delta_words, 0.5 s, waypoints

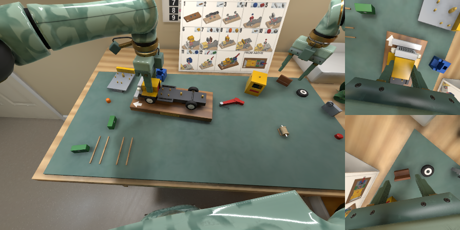R 482 367 468, 0 100 0, 69 0 -73, 66. L -73 339 371, 0 100 -1, 18 1 98, 43. Base. Head -10 55. Camera 436, 0 82 57, 100 0 0

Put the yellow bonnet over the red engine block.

R right 0 L down 1 tipaway 0 open 14 B500500500
